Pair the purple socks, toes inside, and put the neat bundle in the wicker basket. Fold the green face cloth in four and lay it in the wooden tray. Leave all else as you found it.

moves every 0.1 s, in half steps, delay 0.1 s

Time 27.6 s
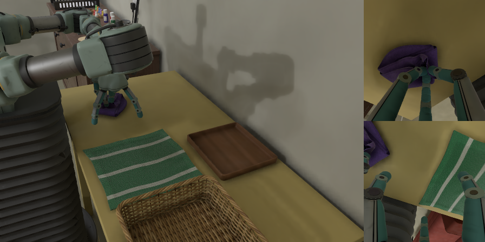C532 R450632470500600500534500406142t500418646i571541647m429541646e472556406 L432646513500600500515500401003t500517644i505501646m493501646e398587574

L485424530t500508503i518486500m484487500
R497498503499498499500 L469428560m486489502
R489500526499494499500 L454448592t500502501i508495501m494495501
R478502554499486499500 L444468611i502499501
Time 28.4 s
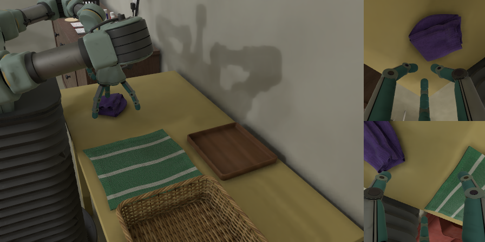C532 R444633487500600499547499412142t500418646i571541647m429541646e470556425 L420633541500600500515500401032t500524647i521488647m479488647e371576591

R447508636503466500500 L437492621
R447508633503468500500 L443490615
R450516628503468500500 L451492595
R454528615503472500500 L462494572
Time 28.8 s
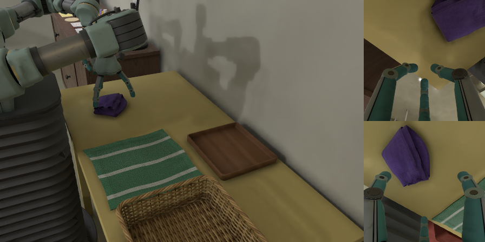C532 R436635509500600499562500422142t500418646i571541647m429541646e463558447 L411632560500600500515500401032t500524647i521488647m479488647e351575596

R465546586500478500500 L478496543
R476562558500484500500 L489496520
R487572530
R494574511503496500500
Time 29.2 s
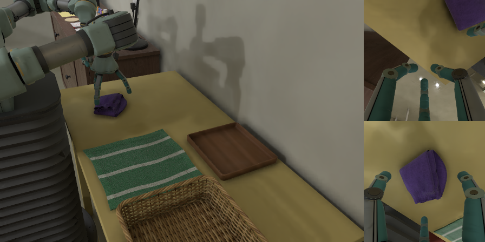C532 R432644521500600499570499429142t500418646i571541647m429541646e458565459 L409632566500600500515500401032t500524647i521488647m479488647e346575596

R499568501
R497560497
R499540499
hold
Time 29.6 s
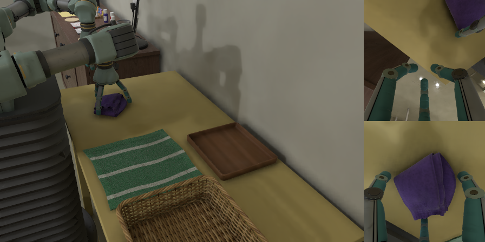C532 R432654522500600500571500429142t500418646i571541647m429541646e458572461 L409632566500600500515500401032t500524647i521488647m479488647e345575596

hold
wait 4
R499496496
L500496494
hold
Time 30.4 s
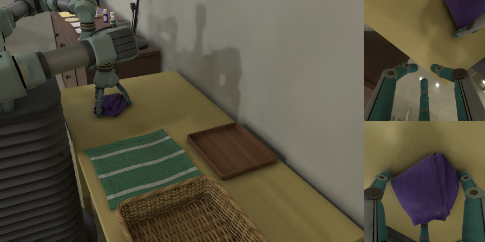C532 R432655522500600500571500429142t500418646i571541647m429541646e458573461 L409632566500600500515500401032t500524647i521488647m479488647e346575596

R500496497
hold
hold
Rt500509500i493496500m508496500
Rt500512500i490494500m511494500
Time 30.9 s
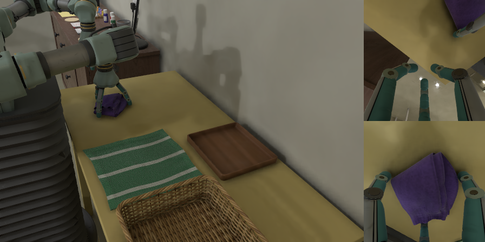C532 R432655522500600500571500429142t500421647i569540647m431540647e458573460 L409632566500600500515500401032t500524647i521488647m479488647e346575596

Rt500511500i491494500m510494500
Rt500508500i491495499m510494500
Rt500506500i491495499m510494500
Rt500505500i491495500m510494500
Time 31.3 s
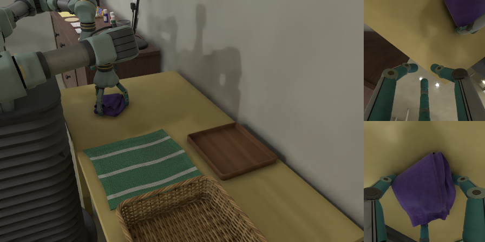C532 R432655522500600500571500429114t500434647i556532647m444532647e458573460 L409632566500600500515500401032t500524647i521488647m479488647e346575596

Rt500505500i490494500m510494500
Rt500507500i489494500m510494500
Rt500508500i490494500m511494500
Rt500508500i490494500m510494500
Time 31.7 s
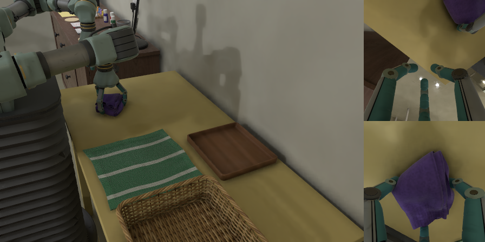C532 R432655522500600500571500429091t500442647i545526647m456525647e458573460 L409632566500600500515500401032t500524647i521488647m479488647e346575596

Rt500508500i490494500m510494500
Rt500508500i490494500m510494500
Rt500509500i490494500m510494500
Rt500511500i495498500m505498500
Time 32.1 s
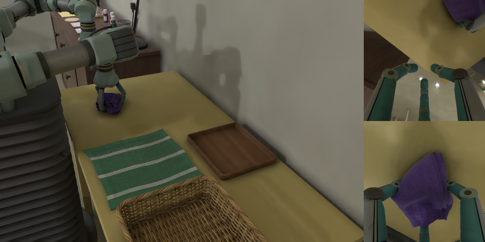C532 R432655522500600500571500429068t500451647i534519647m467519647e458573460 L409632566500600500515500401032t500524647i521488647m479488647e346575596

Rt500512500i495498500m505498500
Rt500512500i496498500
Rt500502499i495497499m505497499
Rt500504498i489494497m511494497
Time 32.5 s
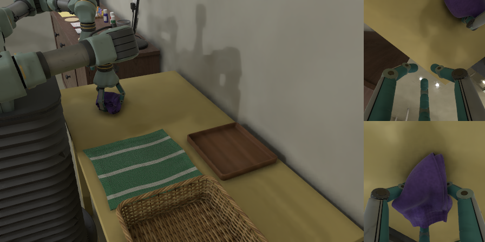C532 R432655522500600500571500429053t500463647i530517647m471517647e458572460 L409632566500600500515500401032t500524647i521488647m479488647e346575596

Rt500508497i485491495m515491495
hold
R501486493t500506499i492495498
R504464484t500502500i497499500m503499500
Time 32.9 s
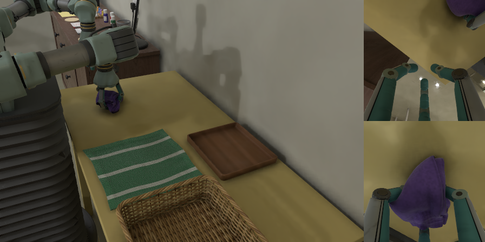C532 R432655522500600500571500429031t500470644i519510643m482509643e458572460 L409632566500600500515500401032t500524647i521488647m479488647e346575596

R511438474t500500501i499500501m501500501
R514414466i500501501m500501502
R515408465t500499501i500501501m500501501
R513418467m500501501
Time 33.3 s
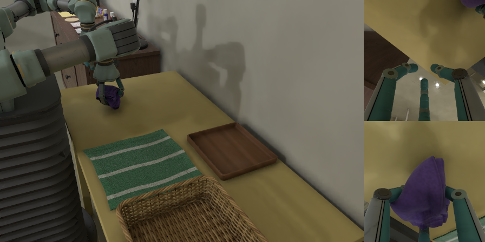C532 R434644518500600500571500429035t500469646i520511645m481511645e460564455 L409632566500600500515500401032t500524647i521488647m479488647e346575596

R508442477i500500501
hold
R501484493
hold
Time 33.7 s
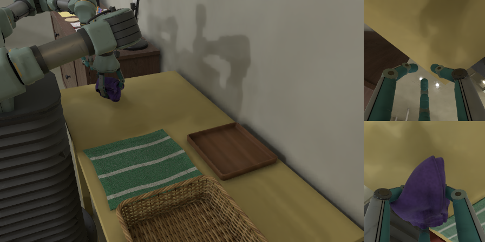C532 R435637515500600500571500429037t500468646i521512647m480511646e461559452 L409632566500600500515500401032t500524647i521488647m479488647e346575596

Rm500500501
hold
Ri499500500
Rm501500499
hold
R499498499
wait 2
R511486474 Le503490500
R524472448
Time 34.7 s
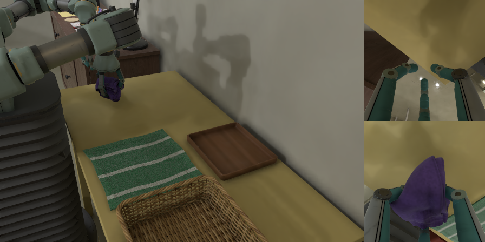C532 R435637515500600500571500429037t500468646i521512647m480512646e461559451 L409632566500600500515500401032t500524647i521488647m479488647e346575596

R542454415
R552444391
R559442378
R562448370
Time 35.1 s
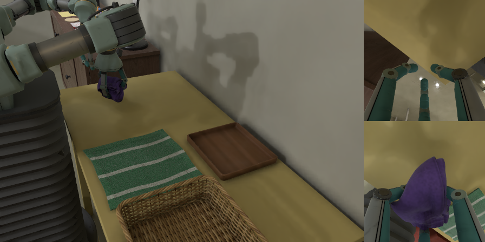C532 R441630502500600500571500429037t500468646i521512647m480512646e467552435 L409632566500600500515500401032t500524647i521488647m479488647e346573596

R564460367
R566472362
R566482362
R567490361
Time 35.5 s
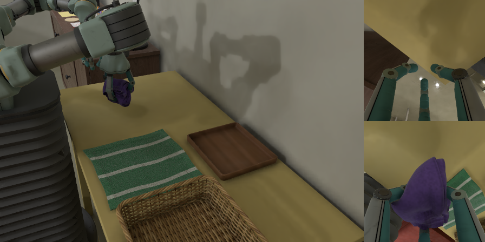C532 R452624481500600501571500429037t500468646i521512647m480512646e470548411 L409632566500600500515500401032t500524647i521488647m479488647e346574596

R567496361
R567498361
R567498361
R566498360
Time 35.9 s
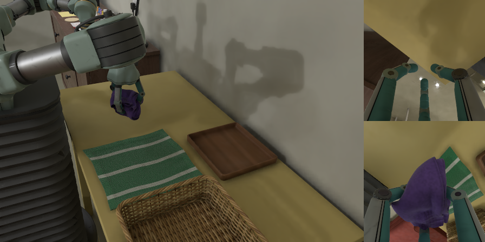C532 R462624459500600501571500429037t500468646i521512647m480512646e468550387 L409632566500600500515500401032t500524647i521488647m479488647e345574596

R567498361
R567498361
R567498361
R567498361e447520391
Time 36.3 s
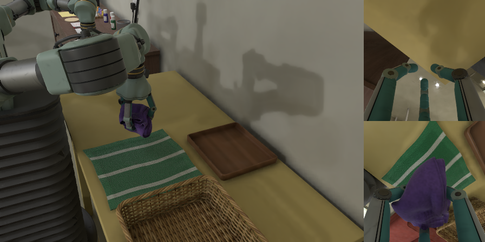C532 R473624436500600501571501429037t500468646i521512647m480512646e461553365 L409632565500600500515500401032t500524647i521488647m479488647e345574596

R567498361
R566498362
R566498362e452540421
R566498362e456548431
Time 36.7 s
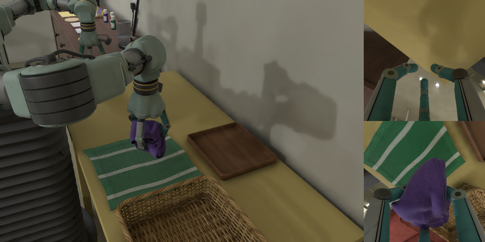C532 R483624414500600501571501429037t500468646i521512647m480512646e451557349 L409632565500600500515500401032t500524647i521488647m479488647e346573596

R566498362e460550441
R567498361
R566498362
R566498362
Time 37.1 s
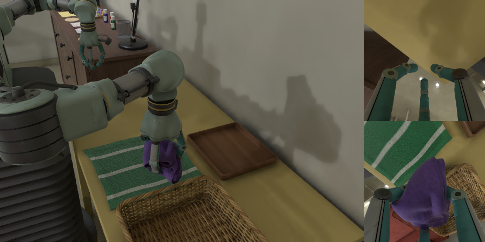C532 R494624392500600501571501429037t500468646i521512647m480512646e444565340 L409632565500600500515500401032t500524647i521488647m479488647e346573596

R564502367
R560512374
R550536395
R539560418
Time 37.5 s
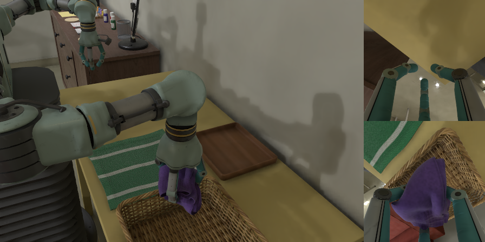C532 R504625371500600501571501429037t500468646i521512647m480512646e442568337 L409632565500600500515500401032t500524647i521488647m479488647e346573596

R524578448
R511586472
R503590489
R499588496
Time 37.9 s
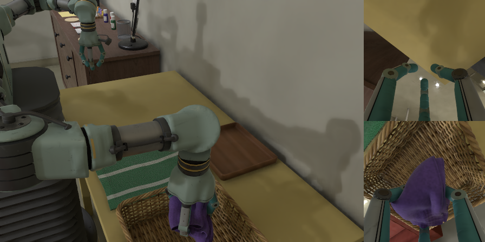C532 R508638362499600500571501429037t500468646i521512647m480512646e443572337 L409632565500600500515500401032t500524647i521488647m479488647e346573596

R497580500
R497568500
R496544501
R497522500
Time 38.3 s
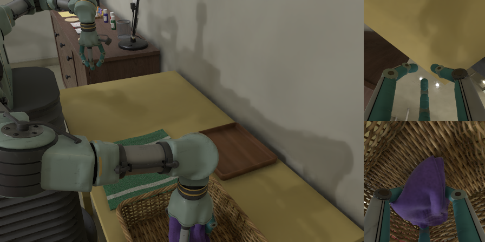C532 R508651361500600500571500429037t500468646i521512647m480512646e444575338 L409632565500600500515500401032t500524647i521488647m479488647e346573596

hold
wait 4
R497496503
hold
hold
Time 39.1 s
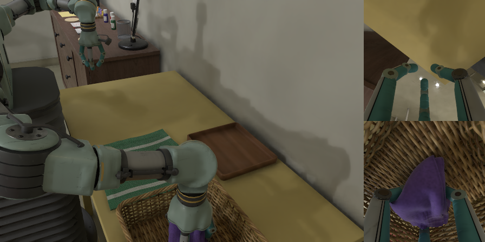C532 R508653362500600500571500429037t500468646i521512647m480512646e444575338 L409632565500600500515500401032t500524647i521488647m479488647e346573596

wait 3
R496498501
Rt500495502i505503501m495503502
Rt500481502i520512502m479512503
Rt500468501i533519501m466520501
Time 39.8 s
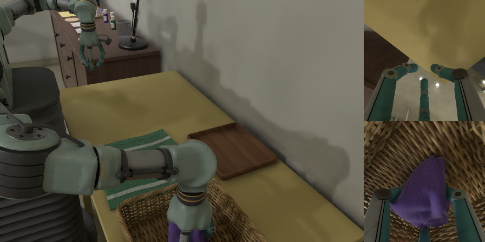C532 R508653362500600500571500429043t500465647i524514647m477513647e444575338 L409632565500600500515500401032t500524647i521488647m479488647e346573596

Rt500471499i533519499m467519499
R499498499t500482498i528516495m471517495
Ri515508496m487507497
Ri504502499m497502499
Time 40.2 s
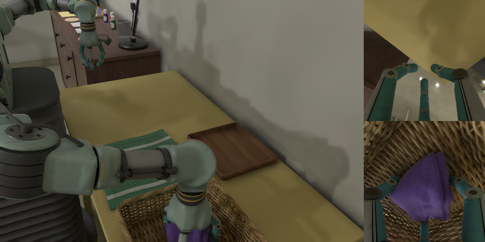C532 R508653362500600500571500429120t500433647i559534647m441534647e444575338 L409632565500600500515500401032t500524647i521488647m479488647e346573596

Ri498499501m502499501
hold
hold
R497482500
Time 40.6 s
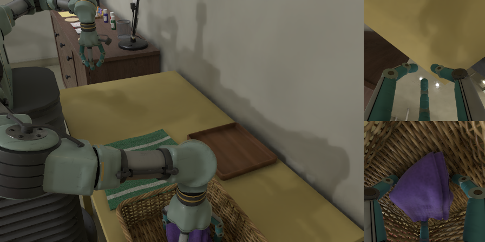C532 R508653362500600500571500429121t500432646i560535647m441534647e444575338 L409632565500600500515500401032t500524647i521488647m479488647e346573596

R497462500
R497434503
R496412504
R492398511
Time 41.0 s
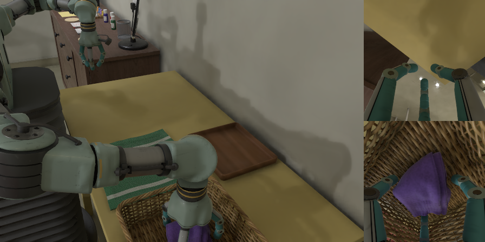C532 R508647362500600500571500429120t500432646i560535647m441534647e443573337 L409632565500600500515500401032t500524647i521488647m479488647e346573596

R486396520
R485410524
R486430523
R490454516
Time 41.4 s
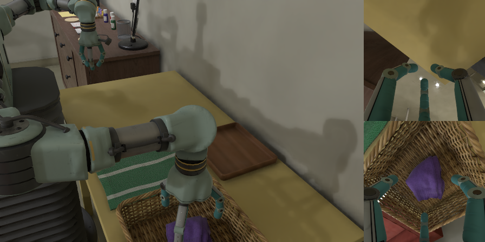C532 R506632365500600500571500429120t500432646i560535647m441534647e441570336 L409632565500600500515500401032t500524647i521488647m479488647e346573596

hold
R496488504
hold
hold
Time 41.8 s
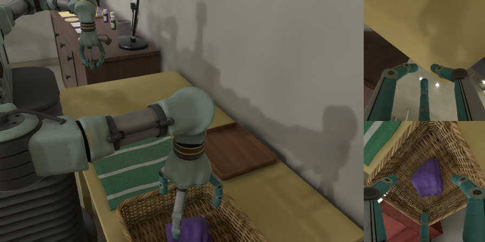C532 R506628366500600500571500429120t500432646i560535647m441534647e442569337 L409632565500600500515500401032t500524647i521488647m479488647e346573596

hold
R490498507500510500500t500505500i495497500m504497500 L501500479500490500500t500502500i502499500m499499500
R479498513500520500500t500511500i490494500m510494500 L507502456500480500500
R468498521500534500500i490494500 L514504429500468500500i501499500
R459496524500542500500t500508500i490494500m510494500 L517506412500460500500
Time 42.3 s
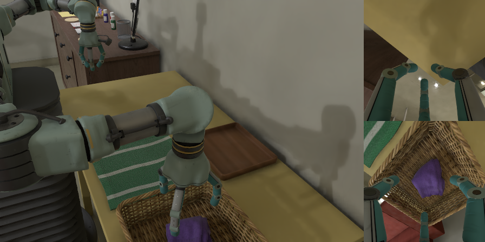C532 R504628368500600500566500425106t500440646i553531647m447531647e441570336 L409632562500600500521500402035t500525647i522487647m478487647e350574596

R455496529500548500500i490494500m510494500 L519506401499454499500
R452496531500552500500t500504500i490494500m510494500 L519508395499452499500
R451498533500552500500t500505500i490494500m510494500 L519508392499450499500
R451498533500552500500t500508500i490494500m510494500 L519510390500450500500
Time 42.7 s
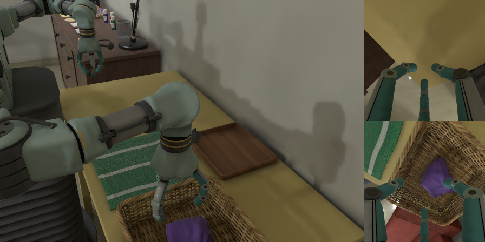C532 R498628372500600500545500410084t500446646i542524647m458524647e438572334 L412634546500600500544500410036t500526647i522487647m478487647e363577593

R449498531500552500500t500508500i490494500m511494500 L519510390500448500500
R451496533500552500500t500512500i489494500m511494500 L519508390500448500500
R451496533500552500500t500512500i489494500m511494500 L519508390500448500500
R451496533500552500500t500512500i494497500m505497500 L519508390499448499500
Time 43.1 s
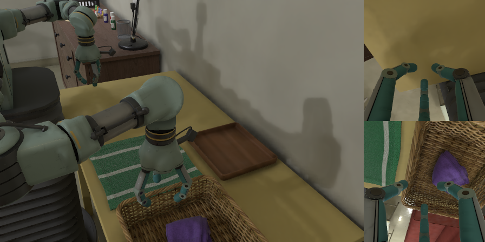C532 R490628378500600500517500402057t500458647i530517647m471517647e436573332 L416635528500600501567501426036t500526647i522487647m478487647e381581586

R451496533500552500500t500512500i495497500m505497500 L519508390499448499500
R451496533500552500500t500503500i498499499m502499499 L519508390499450499500e604544423
R451496533500552500500t500505499i490494497m511494497 L521508391500450500500
R451496533501552501500t500503500i498499500m502499500 L521508391500450500500
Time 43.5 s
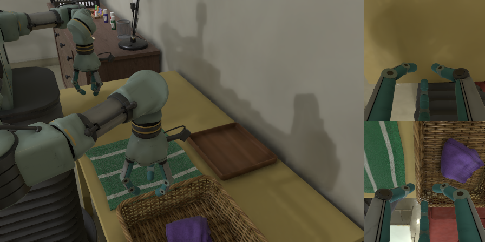C532 R483628383500600499489500401041t500468647i524514646m476514646e435574331 L419637510500600500585500448036t500526647i522487647m478487647e398587574

R451496533501552501500t500504500 L521508391500448500500
R449498531500554500500t500501500i501501501m498501501 L519508390499448499500
R451496533500554500500t500507497i491495496m508495496 L519508390499448499500
R451496533500552500500t500502500i501501500m499501500 L519508390499450499500
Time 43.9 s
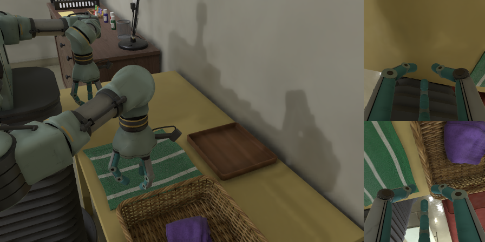C532 R476628388500600500461500408035t500472646i521512646m479512646e435575331 L422639493500600500596500474036t500526647i522487647m478487647e412593558

R451496533500552500500 L519508390500450500500
R451498533500552500500i506503502 L518508391500450500500e556516392
R451502533500552500500 L518508391500450500500e549512394
R449506531500552500500 L519508392499450499500e543500397
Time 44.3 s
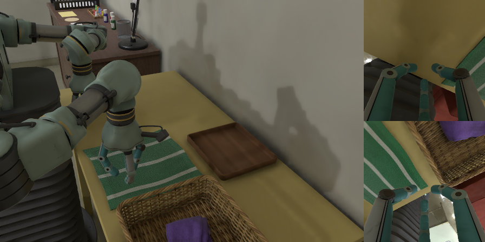C532 R468628393500600500436500423034t500474646i522513646m479513646e436574332 L425640475499600500600501501036t500526647i522487647m478487647e421596541

R449518529500552500500 L519508392499450499500e538498397
R451534524500550500500m499500500 L519510392499450499500e533492398
R458566512500542500500 L521518394499450499500
R465596499500530500500 L518528402500454500500e518512405
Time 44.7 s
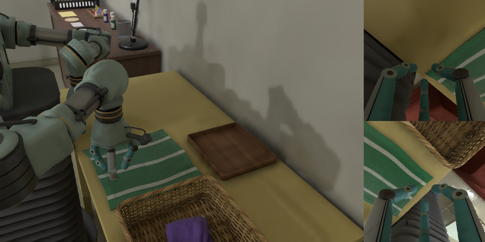C532 R461632398500600499417500444035t500474646i522513646m478513646e437575333 L428642457499600500596500529036t500526647i522487647m478487647e426595524

R476610490 L512546425500464500500e508524429
R484608487 L507558450500476500500e501528453
R490590493 L501564476e494538477
R494570497 L500558492
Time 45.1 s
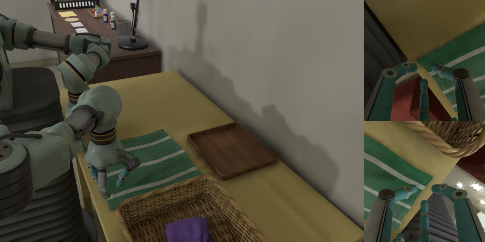C532 R457649397500600499412499452036t500474646i522513646m477513646e436579332 L430650445499600501588501547036t500526647i522487647m478487647e427599514

R497544500 L499540499
hold
R496508499t500499501 Lt500501500
hold
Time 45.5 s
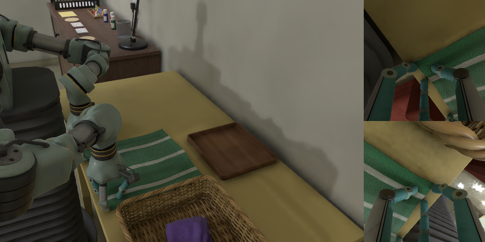C532 R457655397501600500412501452035t500476645i522513646m477513646e436580332 L431655445500600500588500548035t500525646i522487647m478487647e426602514

R496506499500500503500t500498502
hold
Rt500497502 Lt500501501
hold
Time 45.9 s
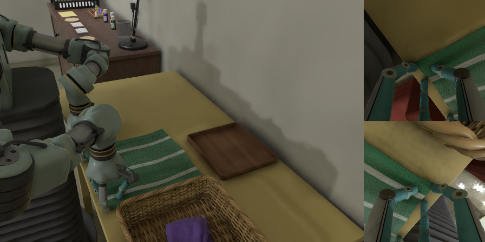C532 R458655397501600501412501452034t500476646i522513646m477513646e436580332 L431655445500600500588500548035t500525646i522487647m478487647e426602514

Rt500502501i496498500m504498500 Lt500497501i496502500m504503500
Rt500503501
Rt500498501 Lt500501501i496502500m504503500
Ri496498500m504498500 Li496502500m505502500
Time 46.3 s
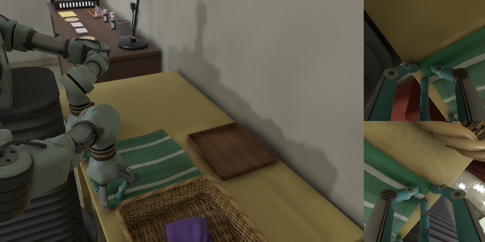C532 R458655397502600501412502452028t500478646i519511646m481511646e436580332 L431655445500600500588499548029t500524646i519489646m481490647e426602514

R492508497i496498500m504498500 Li496502500m505502500
Ri496498500m504498500 Li496502500m505502500
Ri496498500m504498500 Li496502500m505503500
Ri496498500m504498500 Li496502500m505503500
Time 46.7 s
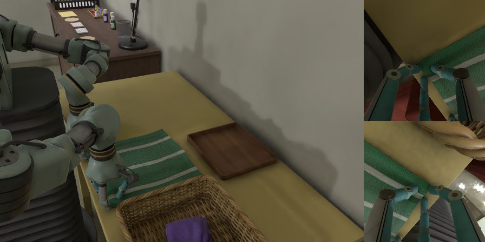C532 R457655397502600501412502452024t500476646i515509646m485509646e436580332 L431655445500600501588499548023t500525646i515491646m487492647e426602514

Rt500498501i496498500m504498500 Li496502500m505503499
Ri496497500m504498500 Li496502500m505503499
Ri496497500m504497500 Li496502501m505503500
Rt500498501i496497500m504497500 Li496502500
